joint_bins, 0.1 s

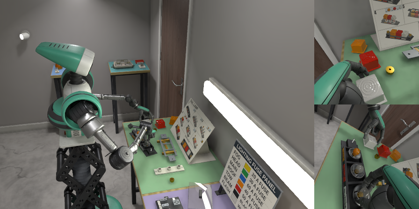R joints 37 36 -61 105 53 -55 -8, 403 -5 51, 0 1 -100, 44 90 1, 16, tips 15 30 124, 24 61 125, 5 61 125, -10 43 56, -22 42 51. L joints 1 46 -13 99 58 -44 21, 475 264 37, 2 -45 -89, -100 -4 -1, 69, tips 15 -5 124, 24 -89 126, 6 -89 126, -10 -40 66, -21 -39 60. Torso joints 375. Base. Camera 9 -1458 1124, 27 84 -46, 96 -29 2

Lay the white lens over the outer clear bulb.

117 122 132 135 92 115 171 1 128 128 128 128 128 128 128 128 128 128 128 128 128 128 128 128 128 128 128 128 128 128 182 128 128 128 128 128 128 128 128 128 128 128 128 128 128 128 128 128 128 128
